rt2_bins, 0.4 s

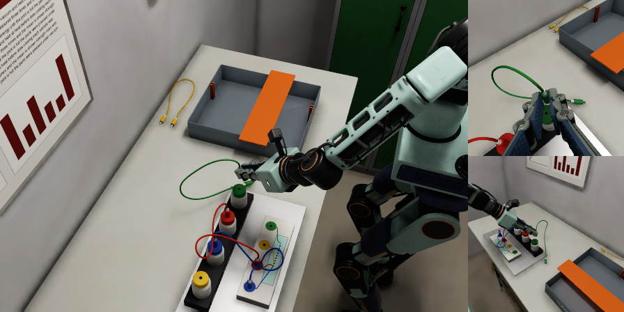R 452 314 172, 67 -34 -66, -41 -91 4, 11. Base. Camera 218 1066 1105, 22 -63 -74, -94 -33 0

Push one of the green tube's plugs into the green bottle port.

0 126 136 114 131 117 126 255 128 128 128
